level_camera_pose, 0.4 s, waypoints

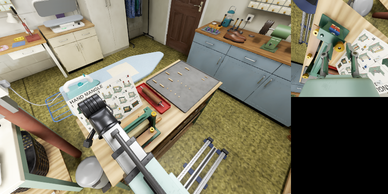R -181 561 236, 0 100 0, -96 0 28, 39. Base. Head 50 50. Camera 778, 0 77 64, 100 0 0
R455640309500600500404500528039 B500500500 E500500

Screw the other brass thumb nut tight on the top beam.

R455640309500600500414500448039
